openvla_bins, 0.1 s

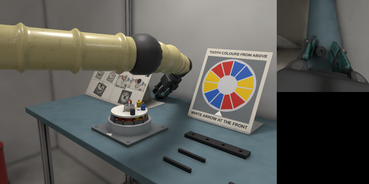R 118 2 1291, -35 53 77, 86 -13 49, 46. Base. Camera 368, 0 -97 -26

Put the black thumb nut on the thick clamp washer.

127 128 128 128 128 128 15 128 128 128
